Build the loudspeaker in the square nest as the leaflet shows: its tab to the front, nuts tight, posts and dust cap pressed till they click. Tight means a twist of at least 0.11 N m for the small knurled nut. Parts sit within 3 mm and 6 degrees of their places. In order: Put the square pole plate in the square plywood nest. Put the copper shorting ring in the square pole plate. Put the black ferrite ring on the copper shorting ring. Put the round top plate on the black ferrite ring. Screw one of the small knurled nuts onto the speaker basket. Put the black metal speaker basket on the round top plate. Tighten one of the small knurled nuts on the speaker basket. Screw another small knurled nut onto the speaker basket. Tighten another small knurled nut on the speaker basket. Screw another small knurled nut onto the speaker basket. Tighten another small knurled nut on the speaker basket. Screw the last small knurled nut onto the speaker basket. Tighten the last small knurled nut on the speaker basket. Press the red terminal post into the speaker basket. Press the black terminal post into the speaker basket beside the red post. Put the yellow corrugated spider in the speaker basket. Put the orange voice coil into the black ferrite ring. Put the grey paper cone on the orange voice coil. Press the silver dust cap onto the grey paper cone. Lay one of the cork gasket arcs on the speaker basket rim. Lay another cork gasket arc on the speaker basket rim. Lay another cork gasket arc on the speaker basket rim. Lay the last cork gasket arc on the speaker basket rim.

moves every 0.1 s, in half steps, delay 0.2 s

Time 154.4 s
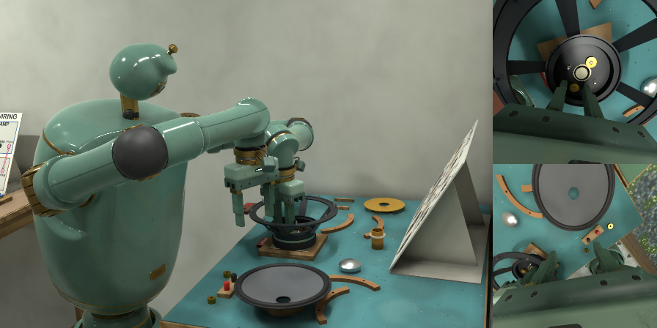C516 R498618552500600499420500439068e453562496 L515641599500600499570499428019e531596670

L500500500500388500500
L498502501500388500500
L498500501500386500500
L498500501500386500500
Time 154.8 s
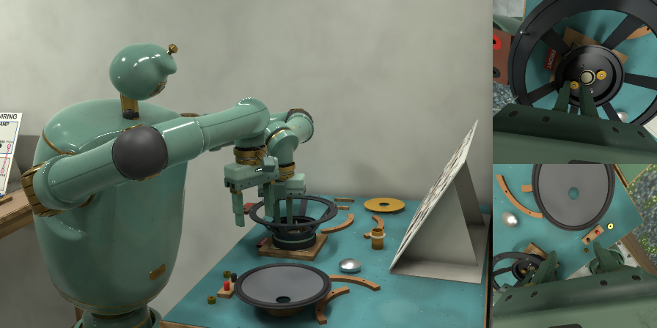C516 R498618552500600499420500439068e453562496 L515640599501600499600500509019e531589670

L498500501500386500500
L497502499500388500500
L497502499500388500500
L497502499500386500500
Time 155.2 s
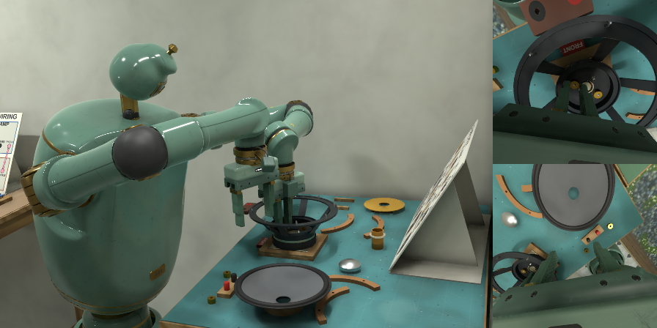C516 R498618552500600499420500439068e452562496 L515640599501600499569500573019e531584671

L500500500500388500500
L500500500500388500500
L498500501500386500500
L497502499500388500500e496466498
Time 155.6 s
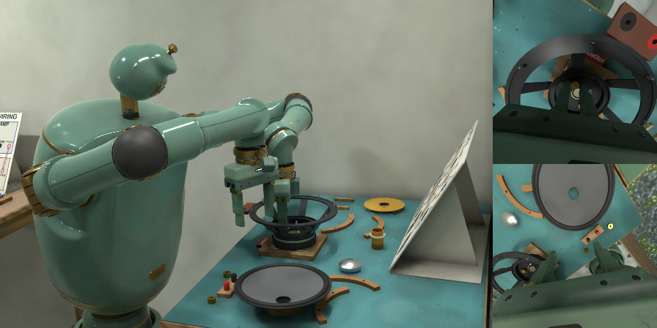C516 R498618552500600499420500439068e452562496 L515640599501600499493501600019e530579670

L499500498500388500505
L500500500500388500500
L498500501500386500500
L498502501500388500500
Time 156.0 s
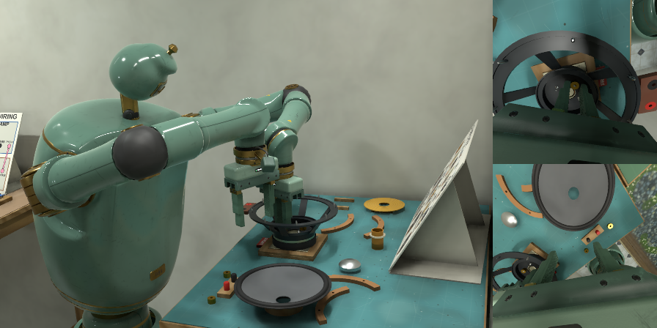C516 R498618552500600499420500439068e452562496 L515640599501600499416501554024e529572669

L500502500501388502500
L500502500501386502500
L499500498500386500500
L497500499500386500500
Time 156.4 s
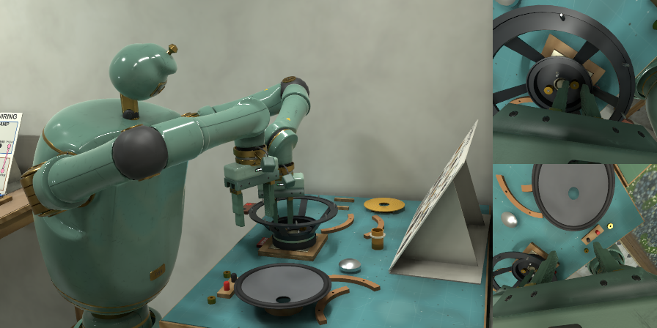C516 R498618552500600499420500439068e453562496 L515640599501600499401500485024e528567668

L498500501500388500500
L500504500500388500500
L500508500500394500500
L498518501500426500500
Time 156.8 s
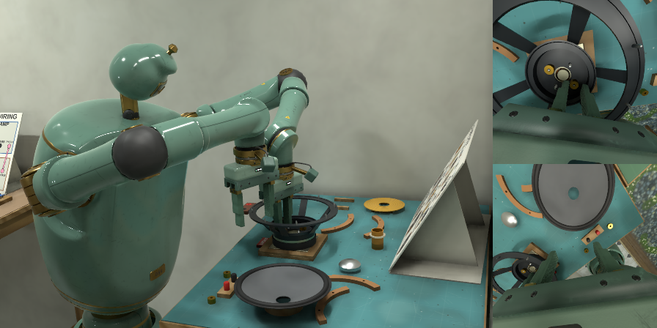C516 R498618552500600499420500439068e452562496 L515640599501600499444500417024e527561666

L499526503500462500500
L503526501
L502516499500498500477
hold
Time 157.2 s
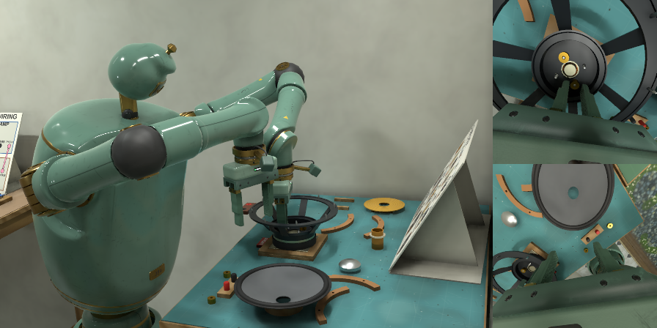C516 R498618552500600499420500439068e453562496 L515643599500600499486499401024e527560665

hold
hold
L496500500500508500500
L496500500500548500500
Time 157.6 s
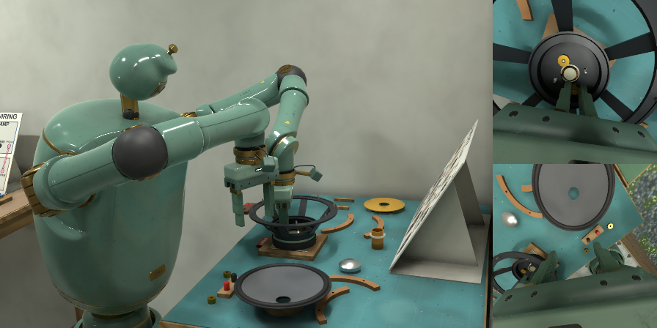C516 R498618552500600499420500439068e452562496 L516644599501600499486499401016e527560665

L496500500500592500500
L496500500500614500500
L496498500500618500500
L497498502500618500500
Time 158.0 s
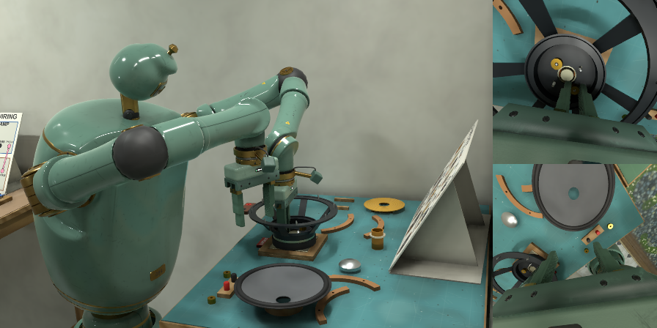C516 R498618552500600499420500439068e452562496 L516644598501600499437500422016e528564666

L497498502500618500500
L497498502500618500500
L499498503500620500500
L499498503500620500500e502520503
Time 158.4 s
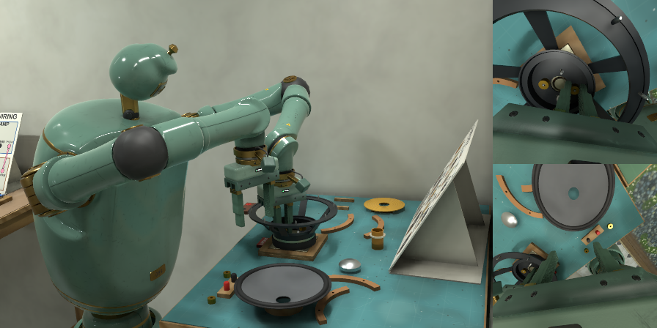C516 R498618552500600499420500439068e452562496 L515644598501600499401501484016e529571668

L499500503502616499500
L500500500501616497500
L500500500500618500500
L500500500500618500500
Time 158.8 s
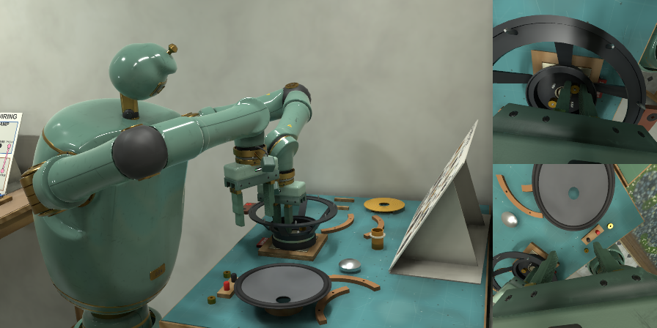C516 R498618552500600499420500439068e452562496 L515644599501600499423501564016e530575669

L500502500500610500500
L498502501499572498500
hold
hold
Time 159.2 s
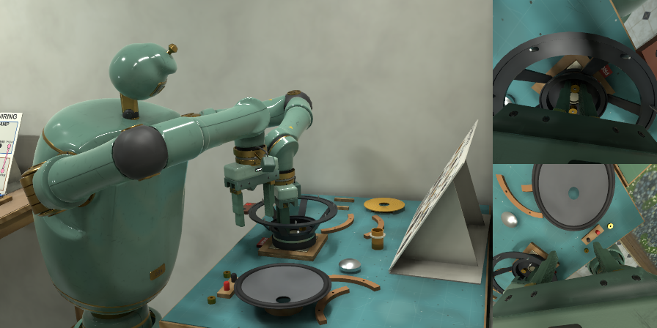C516 R498618552500600499420500439068e452562496 L515644599501600500492500600016e531580670

hold
L498502501501544502500
L498502501501580502500
L498502501500562500500
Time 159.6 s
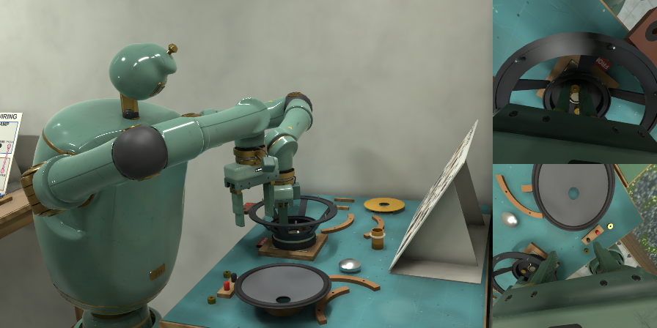C516 R498618552500600499420500439068e452562496 L515644599501600499508501600017e531581670

hold
hold
hold
L500502500500500500514
